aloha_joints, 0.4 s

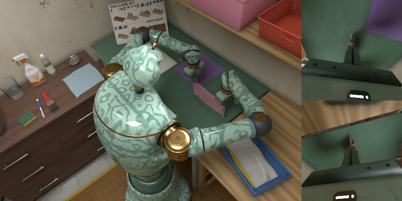R joints 99 30 -99 99 -117 92 -49, 489 -102 141, 0 7 -100, -100 0 0, 2. L joints 101 34 -103 101 -115 88 -49, 488 124 140, 1 -8 -100, 100 0 1, 3. Torso joints 302. Base. Camera -164 -595 1237, 26 56 -79, 80 -58 -14
[1.761, 0.587, -1.790, 1.764, -1.999, 1.534, -0.853, 0.02, 1.722, 0.520, -1.736, 1.721, -2.042, 1.598, -0.852, 0.02, 0.302, 0.000, 0.000, 0.000]

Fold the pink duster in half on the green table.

[1.755, 0.595, -1.793, 1.785, -2.009, 1.528, -0.836, 0.03, 1.716, 0.527, -1.739, 1.740, -2.051, 1.592, -0.836, 0.02, 0.302, 0.000, 0.000, 0.000]
